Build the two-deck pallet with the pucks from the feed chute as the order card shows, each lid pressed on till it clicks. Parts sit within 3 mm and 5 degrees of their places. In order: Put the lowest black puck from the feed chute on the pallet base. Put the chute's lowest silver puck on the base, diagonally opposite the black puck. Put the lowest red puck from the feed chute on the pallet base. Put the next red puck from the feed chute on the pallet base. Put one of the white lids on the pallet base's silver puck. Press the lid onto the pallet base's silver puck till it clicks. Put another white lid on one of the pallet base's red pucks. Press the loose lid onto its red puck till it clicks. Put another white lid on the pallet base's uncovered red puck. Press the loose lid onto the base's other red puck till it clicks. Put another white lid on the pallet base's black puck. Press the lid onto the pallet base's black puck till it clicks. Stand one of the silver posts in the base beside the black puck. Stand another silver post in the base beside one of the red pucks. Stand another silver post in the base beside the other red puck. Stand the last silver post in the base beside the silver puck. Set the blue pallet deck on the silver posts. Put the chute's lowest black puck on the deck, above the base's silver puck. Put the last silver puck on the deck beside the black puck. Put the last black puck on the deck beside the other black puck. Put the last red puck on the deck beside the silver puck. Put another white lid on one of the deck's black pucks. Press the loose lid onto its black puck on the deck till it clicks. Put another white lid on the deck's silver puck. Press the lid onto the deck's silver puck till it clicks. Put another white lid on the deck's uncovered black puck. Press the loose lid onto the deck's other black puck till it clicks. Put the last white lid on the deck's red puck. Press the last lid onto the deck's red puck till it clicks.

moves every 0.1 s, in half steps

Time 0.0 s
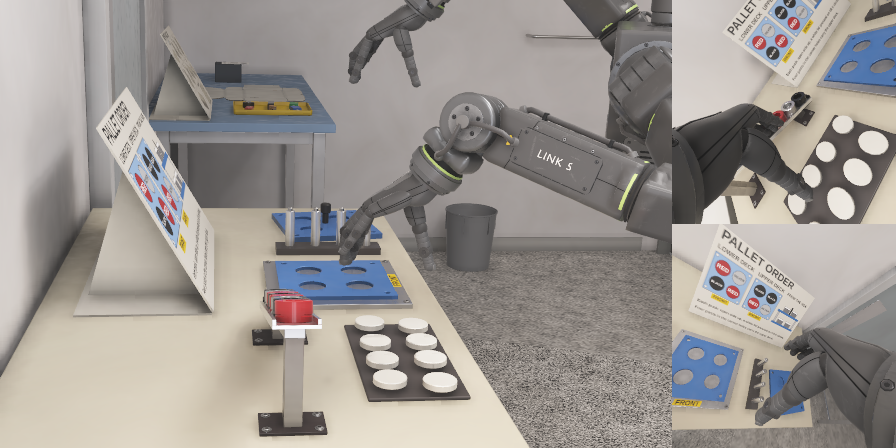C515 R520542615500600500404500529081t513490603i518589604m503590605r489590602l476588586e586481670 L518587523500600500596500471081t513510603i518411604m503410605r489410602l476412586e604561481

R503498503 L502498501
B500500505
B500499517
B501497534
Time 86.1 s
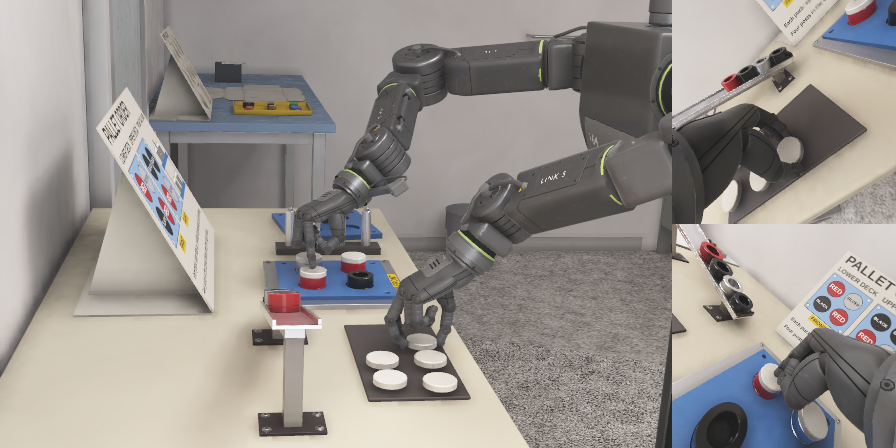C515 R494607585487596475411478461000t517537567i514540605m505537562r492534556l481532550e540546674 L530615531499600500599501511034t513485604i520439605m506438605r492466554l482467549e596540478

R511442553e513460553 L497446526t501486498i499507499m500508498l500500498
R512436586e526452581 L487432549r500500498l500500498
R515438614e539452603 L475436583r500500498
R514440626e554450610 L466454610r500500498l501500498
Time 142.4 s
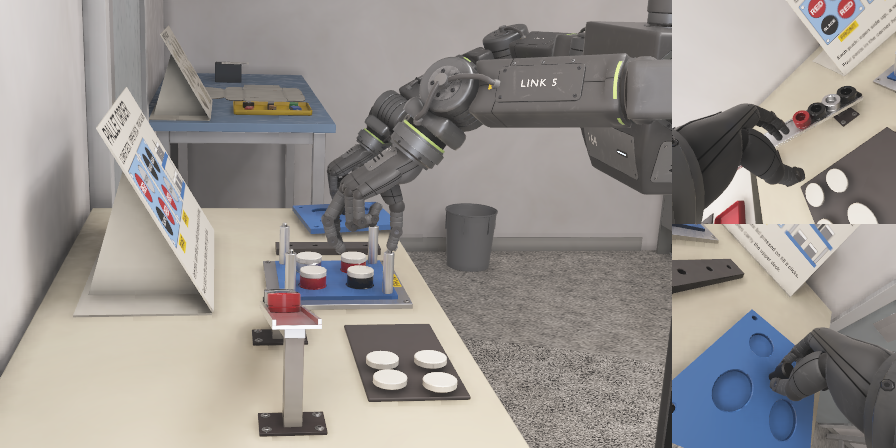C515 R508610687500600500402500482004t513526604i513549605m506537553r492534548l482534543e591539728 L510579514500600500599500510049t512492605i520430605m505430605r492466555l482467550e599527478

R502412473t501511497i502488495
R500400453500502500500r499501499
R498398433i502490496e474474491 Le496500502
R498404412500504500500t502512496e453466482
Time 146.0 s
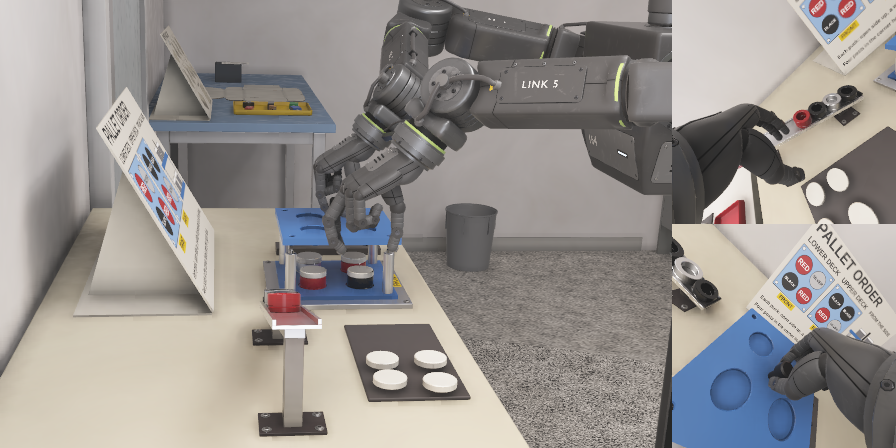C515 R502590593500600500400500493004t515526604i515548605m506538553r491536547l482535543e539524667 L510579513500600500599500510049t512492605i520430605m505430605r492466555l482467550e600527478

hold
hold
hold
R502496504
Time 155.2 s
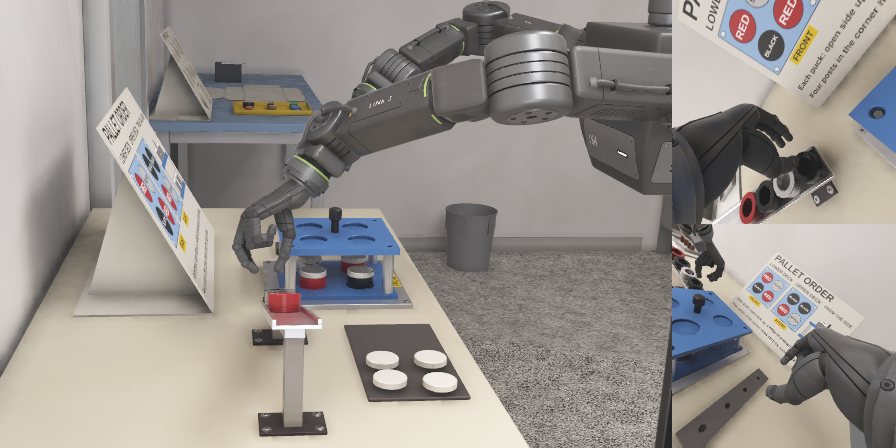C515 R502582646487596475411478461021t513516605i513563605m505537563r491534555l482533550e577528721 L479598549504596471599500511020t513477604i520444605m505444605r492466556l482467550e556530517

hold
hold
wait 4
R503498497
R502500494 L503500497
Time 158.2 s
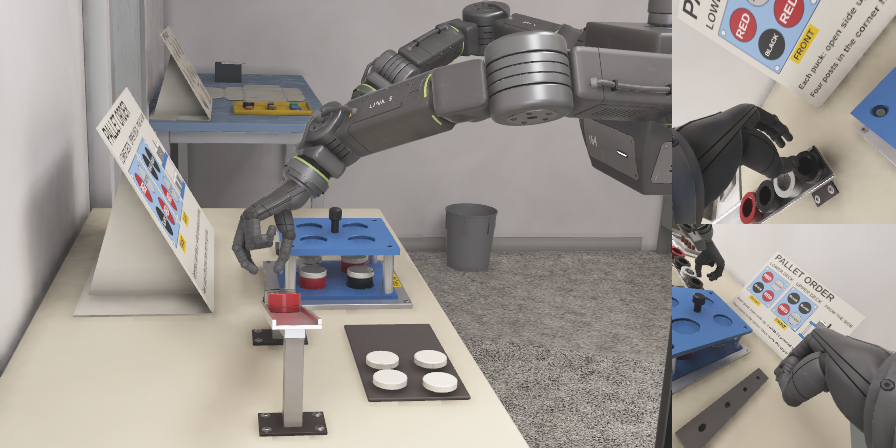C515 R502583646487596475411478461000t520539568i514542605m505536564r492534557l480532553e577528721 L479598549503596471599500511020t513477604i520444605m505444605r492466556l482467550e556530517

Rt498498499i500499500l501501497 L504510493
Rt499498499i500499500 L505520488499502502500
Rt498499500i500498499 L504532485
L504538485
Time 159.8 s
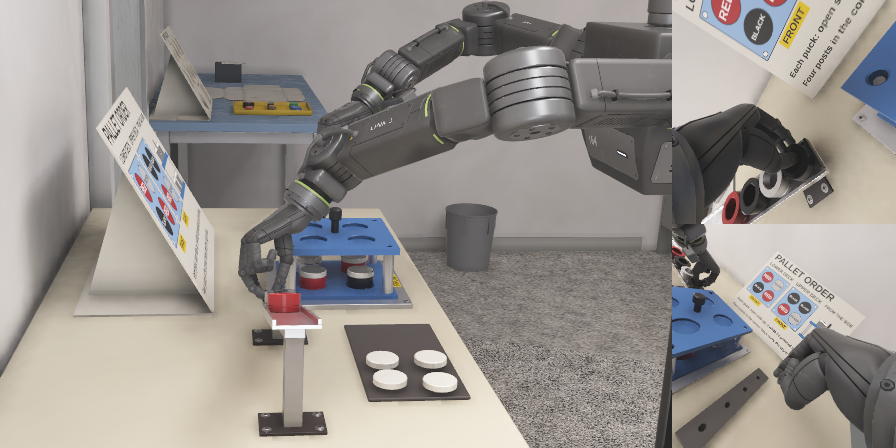C515 R502583646487596475411478461000t517537567i515540604m505537562r492534555l481533551e577528721 L479606546503596471599500510006t513472604i520453605m505454605r492466556l482467550e556534516

Lt501488496i499503498m500503498r500500497l500500498
Lt501483494i499504498m500505497l501500498
Lt501486495i499505498l501500498
Li499506498m500506497r500500498l501499498
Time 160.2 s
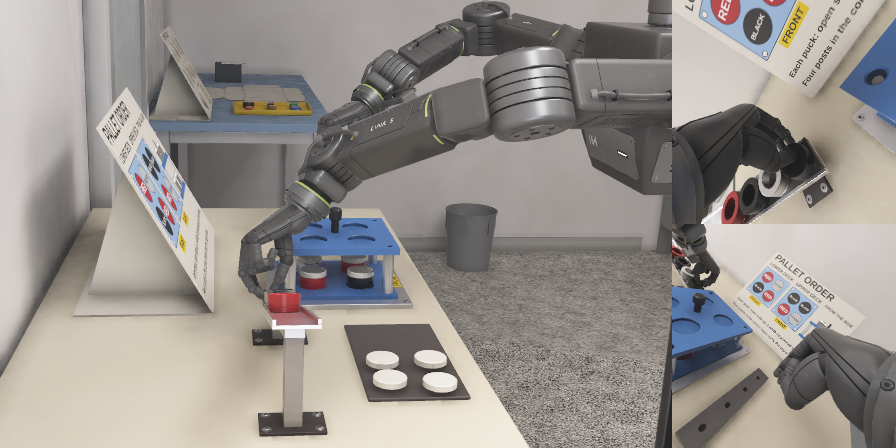C515 R502583646487596475411478461000t517537567i515540604m505537562r492534555l481533551e577528721 L479606546503596471599500510003t513468604i520453605m505454605r492466553l483467548e556535516

L503498497t501488496r500500498
L502496494r500500498l500500498
L501490496r500500498l500500498
L503480500
L503458513r500500498l500500498
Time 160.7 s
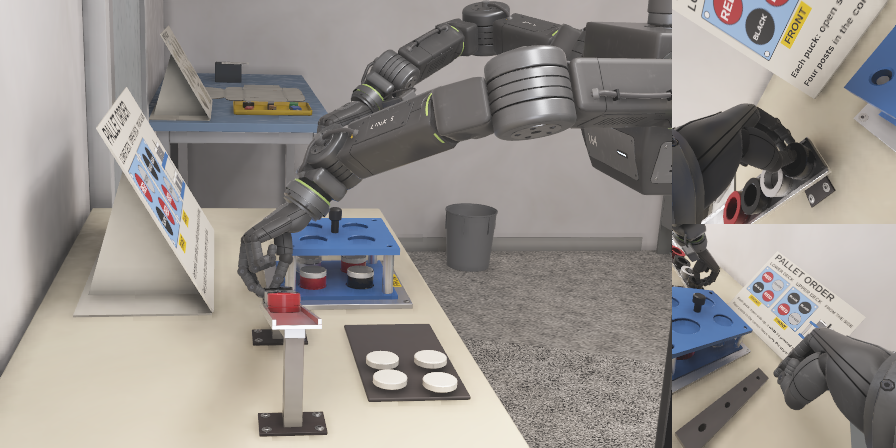C515 R502583646487596475411478461000t517537567i515540604m505537562r492534555l481533551e577528721 L479605546503596471599500510003t514469604i520453605m506454605r492466550l482467545e556534516

L503434531503500500500e497462513
L506416555506500499500
L512408580510500501500r500499498l500499499
L516410599514500502500
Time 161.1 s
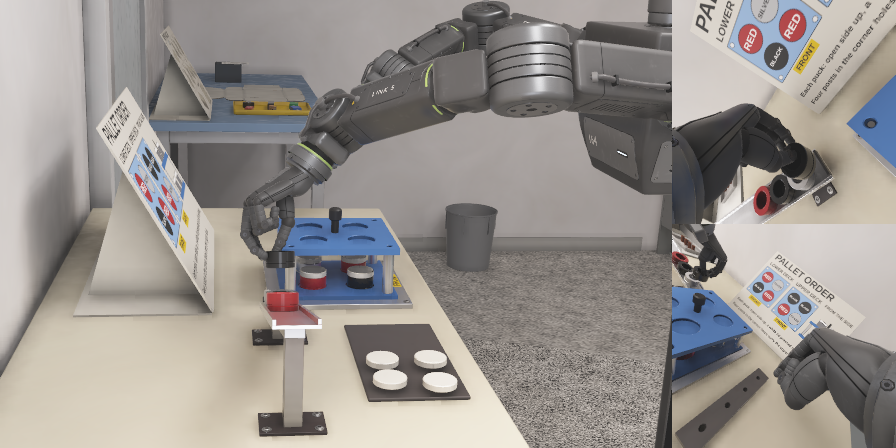C515 R502583646487596475411478461000t517537567i515540604m505537562r492534555l481533551e577528721 L480592554502596473599500510002t514468604i520453605m506454605r492466549l482466544e556527518

L519416612517500501500
L521424616517500501500
L524432621519500503500r499499499l500499499e487468557
L527452624522500502500e487462565
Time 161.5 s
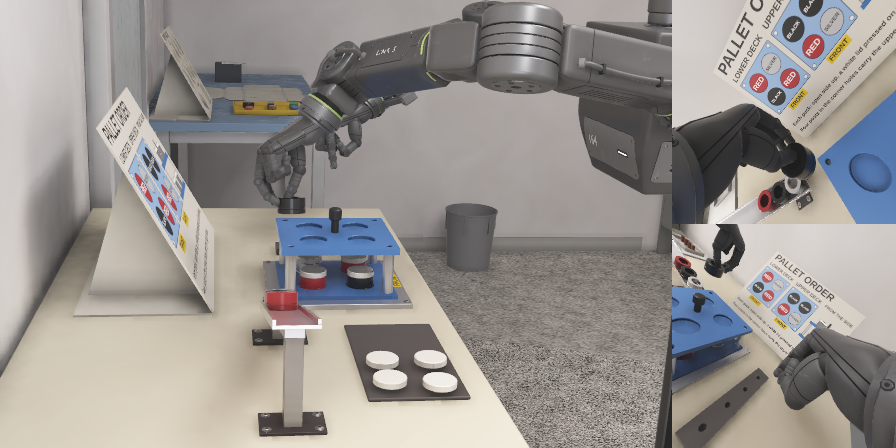C515 R502583646487596475411478461000t517537567i515540604m505537562r492534555l481533551e577528721 L483579574501599483599500510002t514468604i520453605m506454605r492465547l482465543e554522525

L529478628524500502500e488472568
L528514617522500502500
L525548599519500503500
L518568569514500502500
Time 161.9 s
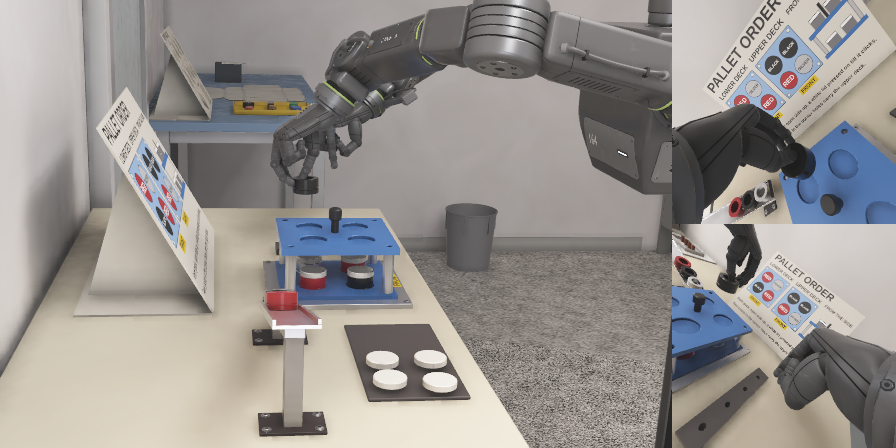C515 R502583646487596475411478461000t517537567i515540604m505537562r492534555l481533551e577528721 L487580595500600495599500511002t514468604i520453605m506454605r491464547l482465543e552520536

L512570541510500501500
L507556519
L506536505
L504518501
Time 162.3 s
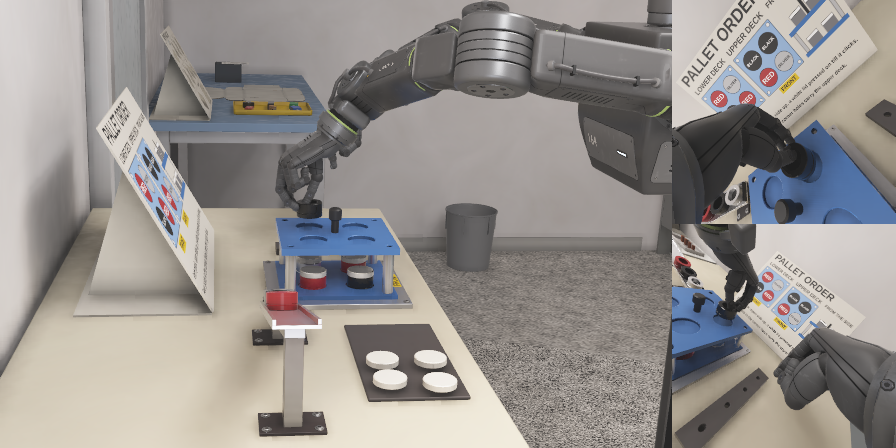C515 R502583646487596475411478461000t517537567i515540604m505537562r492534555l481533551e577528721 L488590601500600499599500511002t514468604i520453605m506454605r491464547l482465543e550526540

hold
hold
L503498497
hold
hold
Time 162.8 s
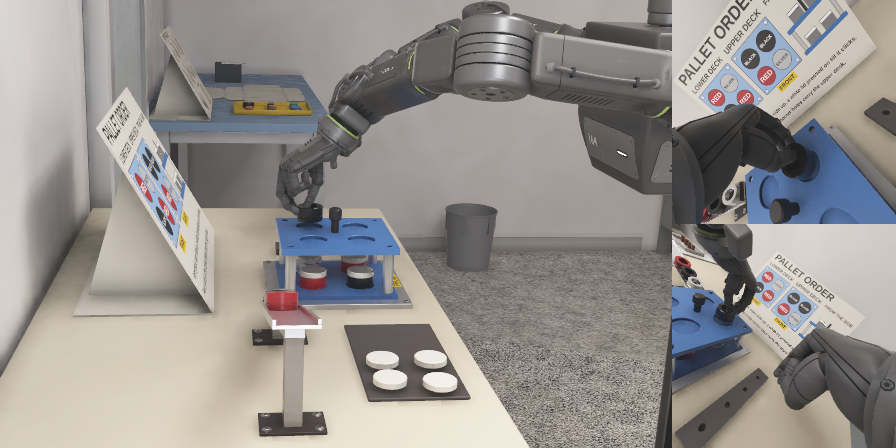C515 R502583646487596475411478461000t517537567i515540604m505537562r492534555l481533551e577528721 L489591601500600500599500511002t514468604i520453605m506454605r491464547l482465543e550527540

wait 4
L503502497
L501508496
L501516496
L501520498
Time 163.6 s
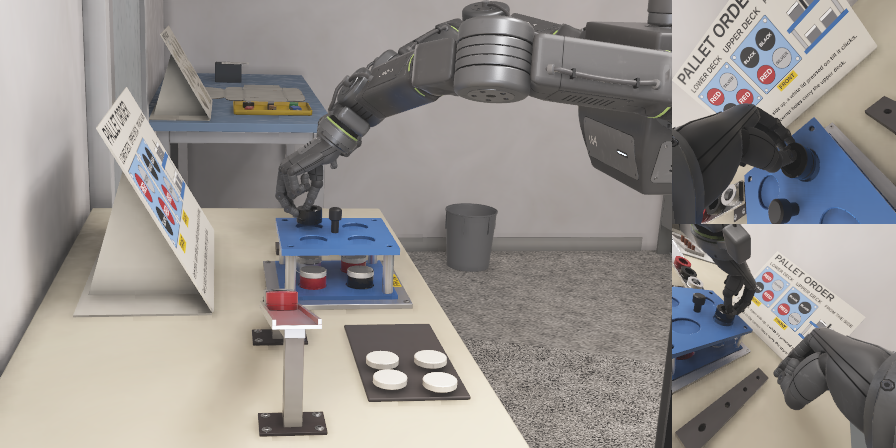C515 R502583646487596475411478461000t517537567i515540604m505537562r492534555l481533551e577528721 L488592600500600499599500511002t514468604i520453605m506454605r491464547l482465543e550527539

L503518500
L503512500t500491497i499504499m499505497
Lt500497499i500501499m500502499
L503502497t500501500i500499500m500499500
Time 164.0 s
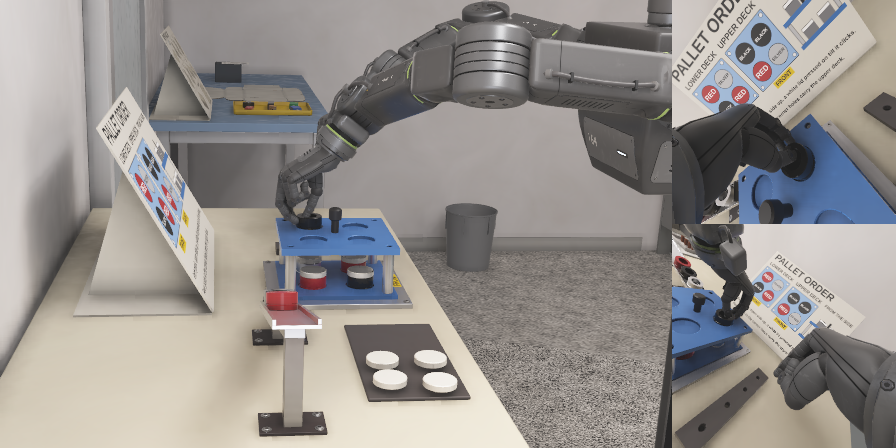C515 R502583646487596475411478461000t517537567i515540604m505537562r492534555l481533551e577528721 L488595601500600500599500511003t513469604i520453605m505454605r491464547l482465543e549529540

Lt500501500i500499500m500498500
Lt500502500i500498500m500498500
Lt500502500i500497500m500497500
Lt500506500i500494500m500493500r500500501l500501501
Lr500502503
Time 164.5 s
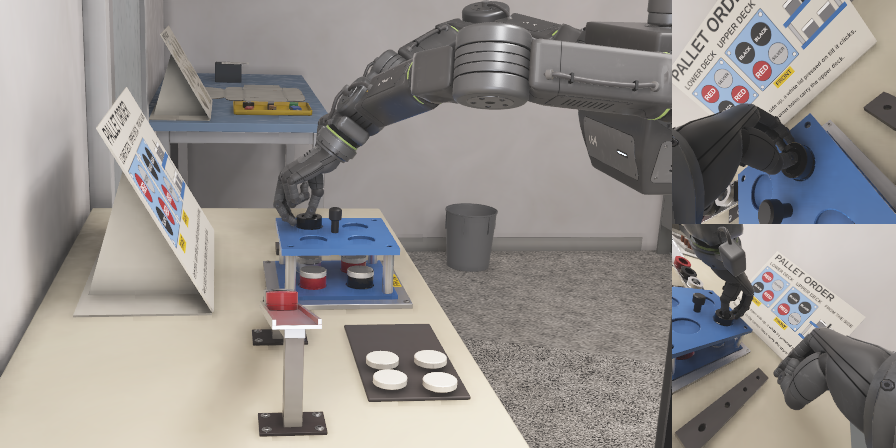C515 R502583646487596475411478461000t517537567i515540604m505537562r492534555l481533551e577528721 L488595601500600500599500511011t513472604i520449605m505449605r491464547l482465543e549529540

Lt499504500r500501505l500502504
L503486500
L503472497t499501500i500499500r500500502l501501505
L501454490r500499503
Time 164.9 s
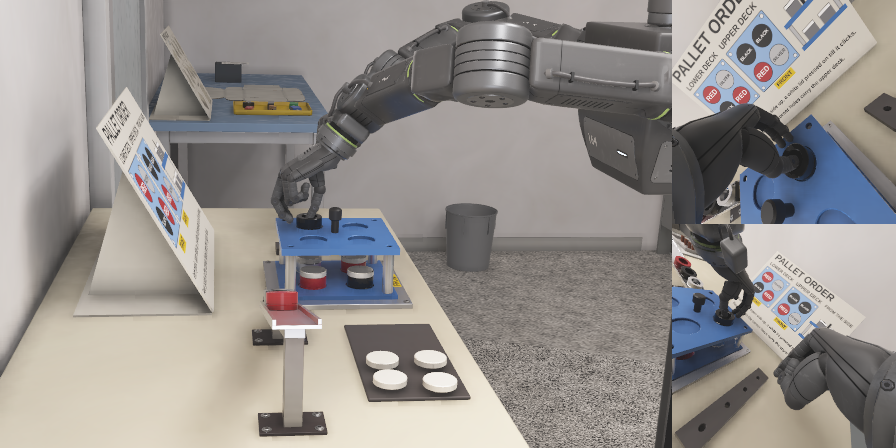C515 R502583646487596475411478461000t517537567i515540604m505537562r492534555l481533551e577528721 L488593601500600500599500511018t513476604i520445605m505445605r491466552l482467547e549528540

L498446477497500500500m500499500l501500503
L494456448491500498500r500500502
L485472418486500498500r500500501
L480488390481500497500
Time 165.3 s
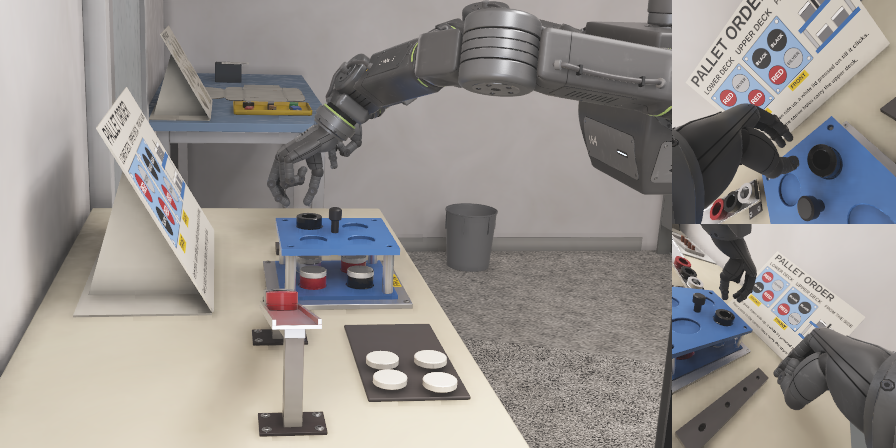C515 R502583646487596475411478461000t517537567i515540604m505537562r492534555l481533551e577528721 L487586593500600496599500510020t513477604i520445605m505444605r491465554l482467550e551524535

R503498497 L477498374478500498500r500500501e515490447
L475510367476500498500e517494449
L476524366476500498500r500501501e516500453
L479542368478500498500
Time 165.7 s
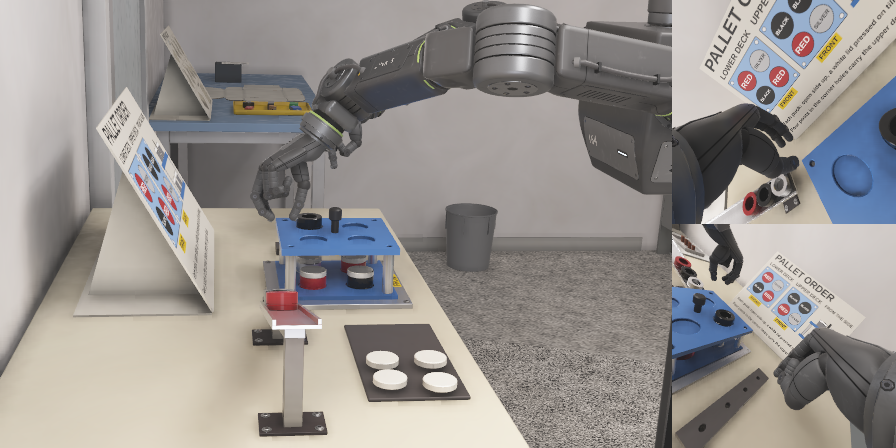C515 R502583646487596475411478461000t517537567i515540604m505537562r492534555l481533551e577528721 L482587571502598482599500510020t512477604i520445605m505444605r492466555l482467550e553523525

L482554375481500497500
L487556393484500500500
L489548416487500500500
L495532446
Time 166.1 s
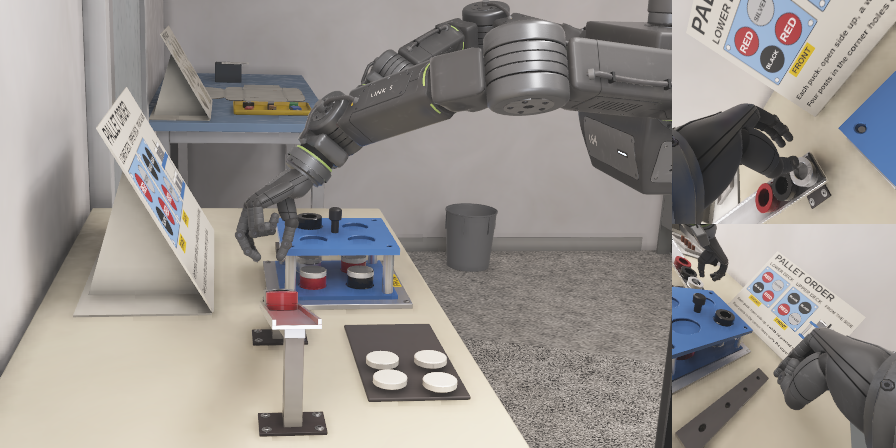C515 R502583646487596475411478461000t517537567i515540604m505537562r492534555l481533551e577528721 L479597552503596473600500510020t512477604i520445605m505444605r492466555l482467550e555528518

L499516473
L502506491
hold
hold
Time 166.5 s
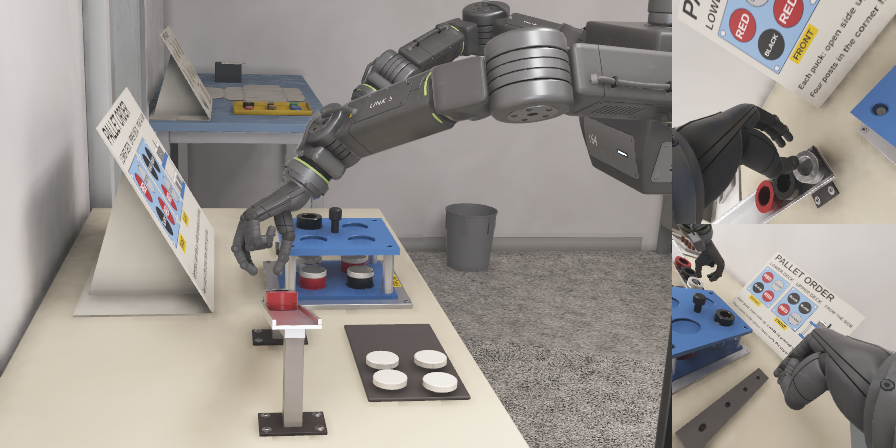C515 R502583646487596475411478461000t517537567i515540604m505537562r492534555l481533551e577528721 L479599549503596471599500510020t512477604i520445605m505444605r492466555l482467550e556529517

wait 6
L504508495498500499500
L505520491
L506532487
L504536485499498502500e497516503
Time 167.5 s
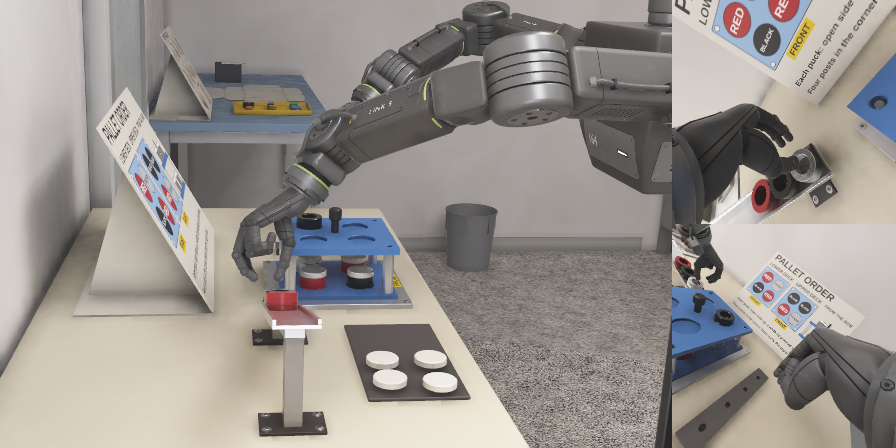C515 R502583646487596475411478461000t517537567i515540604m505537562r492534555l481533551e577528721 L479602548503596471599500510020t512477604i520445605m505444605r492466555l482467550e556531517

Re499508502 L505530488
L504518493t500498500i500502500m500502500
L503508497500500500500t500496500i500504500m500504500
hold
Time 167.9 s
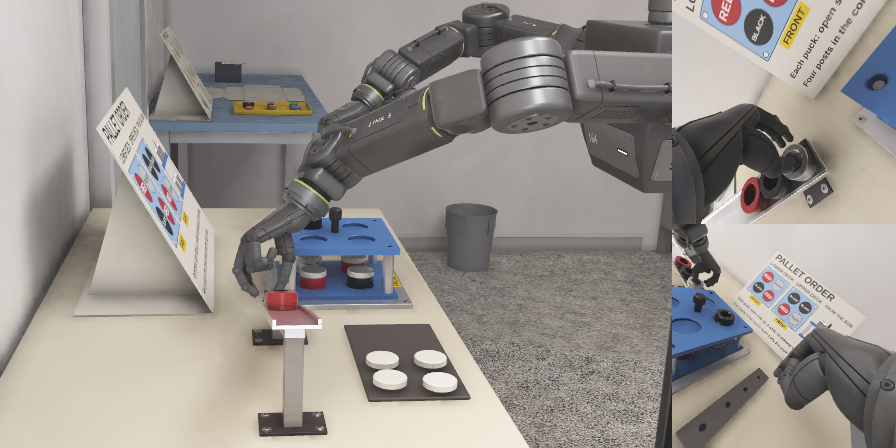C515 R502583646487596475411478461000t517537567i515540604m505537562r492534555l481533551e577529721 L479606546503595470599500511017t513475604i520446605m505446605r492466555l482467550e555532518

Lt500497500i499504500m500504500
Lt500497500i499504500m500504500
Lt500497500i500504500m500504500
Lt500497500i500504500m500504500
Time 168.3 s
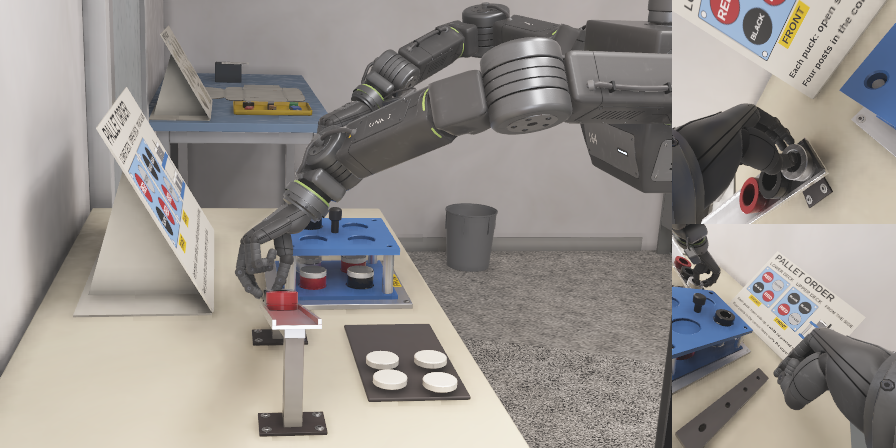C515 R502583646487596475411478461000t517537567i515540604m505537562r492534555l481533551e577529721 L479606546503595470599500511008t513472604i520451605m505451605r492466555l482467550e555532518

Lt500496500i500504500m500505500
Li500505500
Lt500499500i500501500m500501500
Lt501494498i499502499m500502499
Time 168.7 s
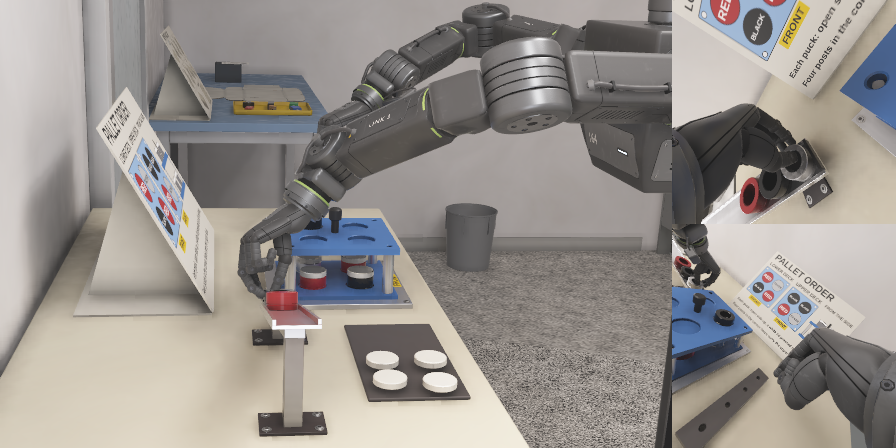C515 R502583646487596475411478461000t517537567i515540604m505537562r492534555l481533551e577529721 L479606546503595470599500511005t513471605i520453606m506453606r492466555l482467550e555532518

Lt501488495i498505497m499504497r500500497l500500498
L503500497t502485494i498507497m499506496
L502498494l501500498
L502496494i499508497m500506497r500500498l501500498
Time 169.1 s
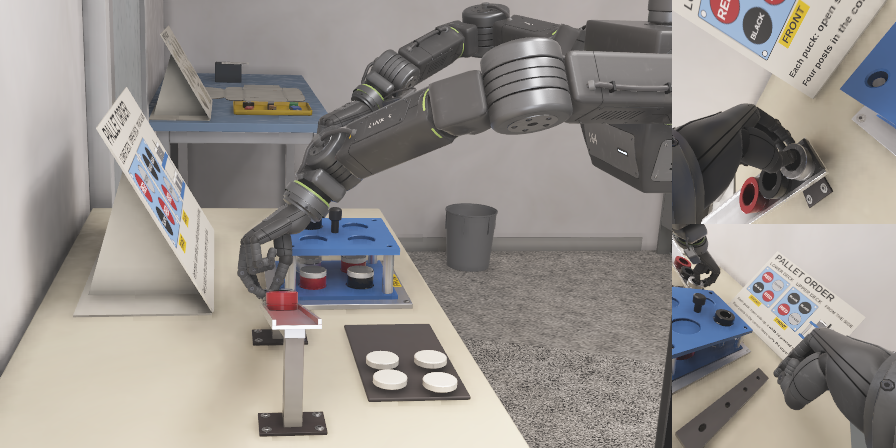C515 R502583646487596475411478461000t517537567i515540604m505537562r492534555l481533551e577529721 L479606546503595470599500511002t513469604i520453605m505454604r492466553l482467548e555532518

L503486497t501487495r500500498
L503470505r500500498l500500498
L505444522502502501500r500500498l500500498
L511422540503504500500
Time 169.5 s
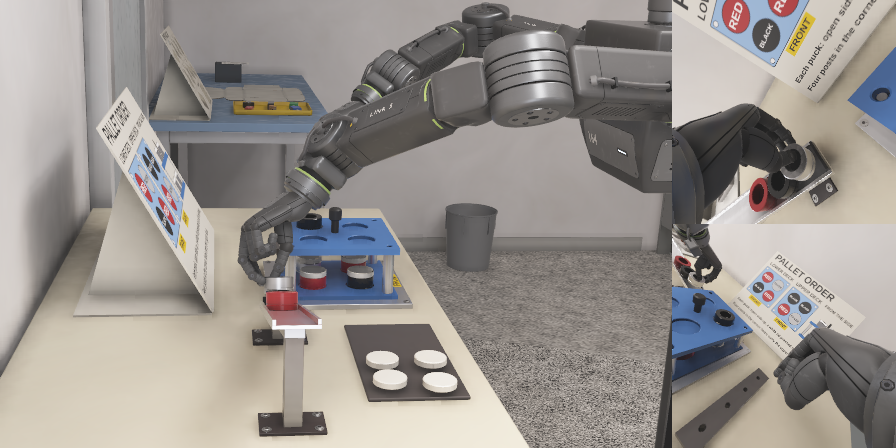C515 R502583646487596475411478461000t517537567i515540604m505537562r492534555l481533551e577529721 L479600548503596471599500510002t513469604i520454605m505454605r492466550l482467545e556530517

L522410565508508499500r500500498l500500498
L533408585511512499500e503450513
L543414601514516499500e502448520
L548424611514518499500e502458520
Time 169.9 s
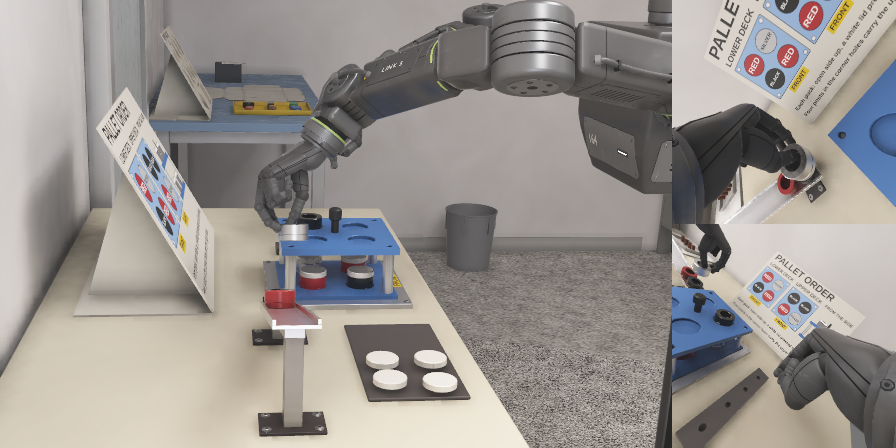C515 R502583646487596475411478461000t517537567i515540604m505537562r492534555l481533551e577529721 L485585563501597476600500503002t513469604i520454605m505454605r492466549l482467544e557522518

L555440616517520498500r500499499l500499499e498472522
L560456618520520498500e495478525
L566474620521522497500
L569488620521524497500
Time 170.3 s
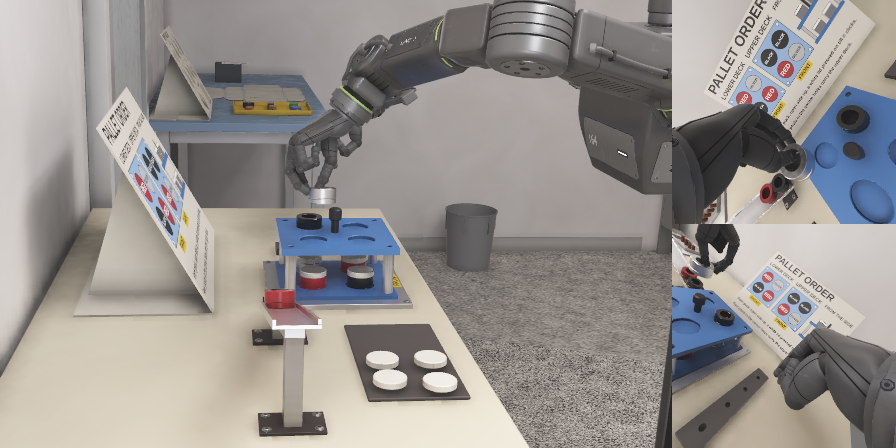C515 R502583646487596475411478461000t517537567i515540604m505537562r492534555l481533551e577529721 L495578583499599487600499491002t513469604i520454605m505454605r492466548l482466543e556517522

L567498613521524497500r500499499l500499500
L564506605520522498500
L552520585517518498500
L538538563513514497500e486524523
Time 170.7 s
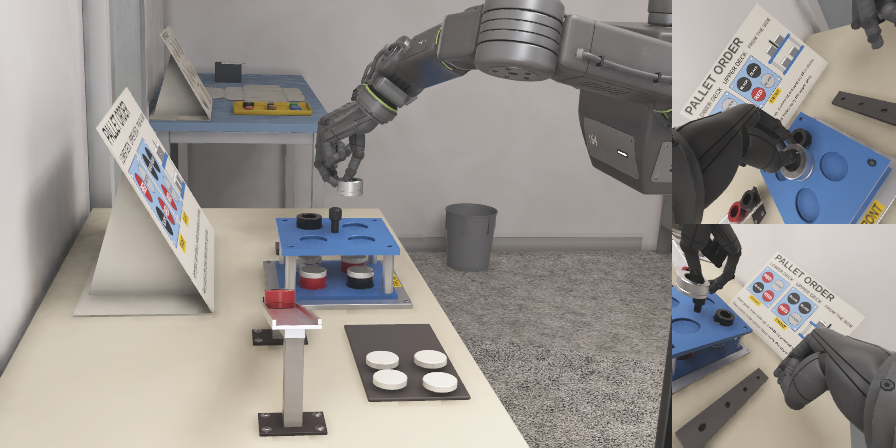C515 R502583646487596475411478461000t517537567i515540604m505537562r492534555l481533551e577529721 L504580601499600497598500478002t513469604i520454605m505454605r492465547l482465543e554519527

L523554535e487530518
L513560516e490530512
L506550502
L504532498502500501500
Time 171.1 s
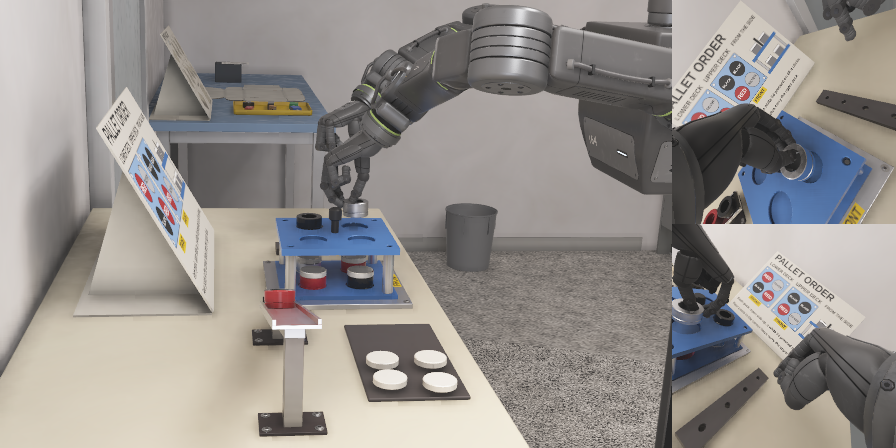C515 R502583646487596475411478461000t517537567i515540604m505537562r492534555l481533551e577529721 L506590604500600499597499476002t513469604i520454605m505454605r492465547l482465543e552524529

hold
L503504500
hold
hold
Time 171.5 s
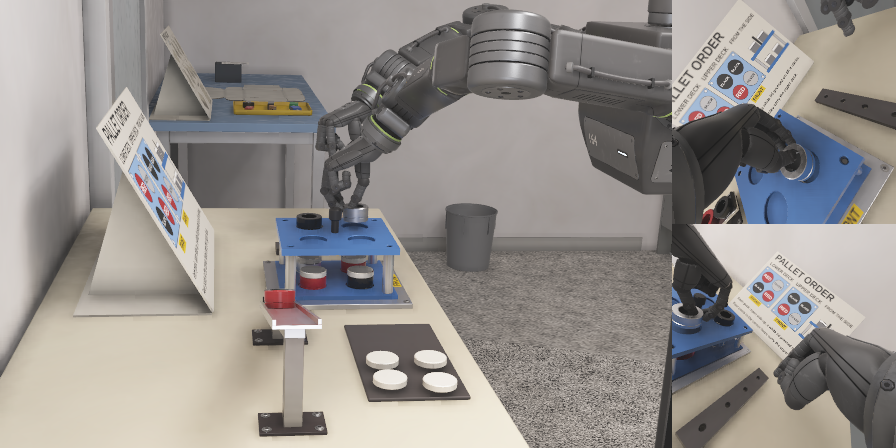C515 R502583646487596475411478461000t517537567i515540604m505537562r492534555l481533551e577529721 L506591604500600499597500476002t513469604i520454605m505454605r492465547l482465543e552525529

hold
L503498497
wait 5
L503502497
L503508497
L503516497
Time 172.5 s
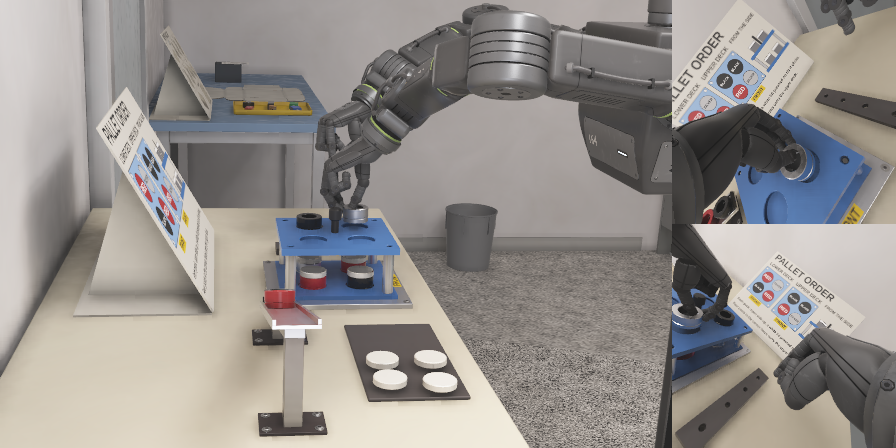C515 R502583646487596475411478461000t517537567i515540604m505537562r492534555l481533551e577529721 L506591604500600499597500476002t513469604i520454605m505454605r492465547l482465543e552525529

L503520500
L503518500
L503512500t501490497i498506498m499504499r500499500
L503506497t500497499i499502499m500501499
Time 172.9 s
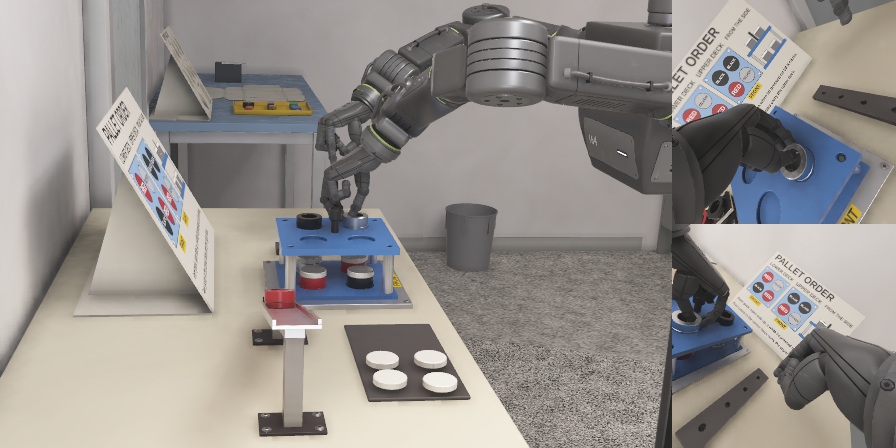C515 R502583646487596475411478461000t517537567i515540604m505537562r492534555l481533551e577529721 L506595604500600499597500476002t513469604i520454605m505454605r492465547l482465543e552527529

L503504497t500501500i500499500m500499500r500501500
Lt500501500r500501500
Lt500502500i500498500m500498500
Lt500502500i500498500m500498500
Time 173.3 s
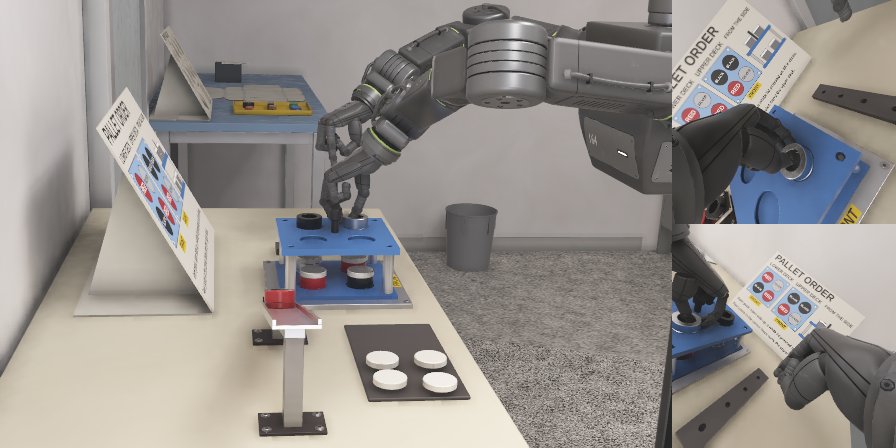C515 R502583646487596475411478461000t517537567i515540604m505537562r492534555l481533551e577529721 L506595604500600499597500476006t513471604i520452605m505452605r492465547l482465543e552528529

Lt500506500i500493500m500493500r500500501l500501501
Lt500508500i500493500r500502502l500500502
L503496500t500508500m500495500r500501505l500501504
L503486500t500507500m500497500r500501504l500501502
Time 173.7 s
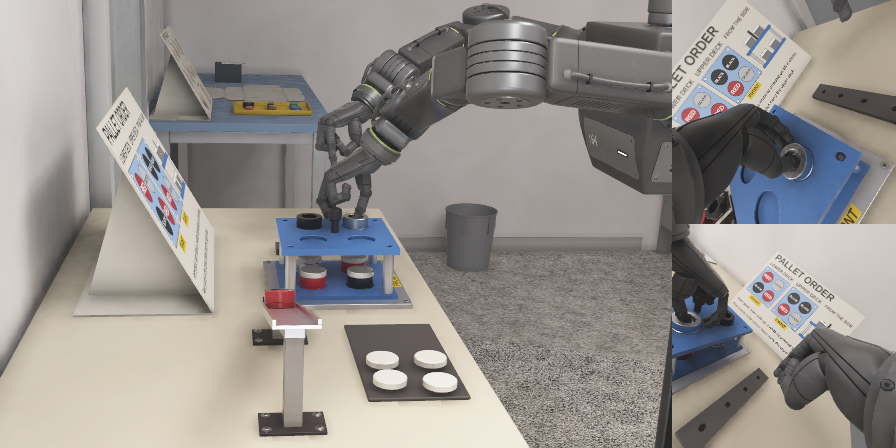C515 R502583646487596475411478461000t517537567i515540604m505537562r492534555l481533551e577529721 L506595604500600499597500476019t513477604i520445605m505446605r492467549l481466545e552528529

L501470498t500503500l501502503
L498444490500498500500t500499500r500500504l501501503
L492426478497496500500t500497500r500500502l500500501e512454489
L477422452492492501500r500500502l500500501
